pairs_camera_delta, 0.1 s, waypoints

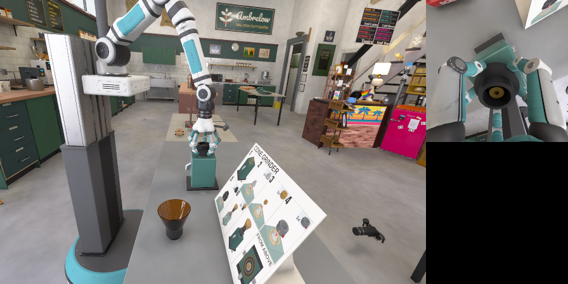R -43 33 912, -6 94 33, -97 3 -26, 74, tips 0 -45 146, 42 -15 146, 27 36 146, -27 37 146, -44 -13 146. Base. Camera 521, 6 -94 -33

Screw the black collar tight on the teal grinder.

position x=-1 y=-1 z=+1 rotation rx=-0.1 ry=+1.5 rz=+0.6 grip=-12 thumb thumb_x=+0 thumb_y=-1 thumb_z=+0 index index_x=+0 index_y=+0 index_z=+1 middle middle_x=-1 middle_y=+0 middle_z=+0 ring ring_x=+0 ring_y=-1 ring_z=+0 little little_x=+0 little_y=+0 little_z=+1 | base forward=+0 left=+0 turn_left=+0.0
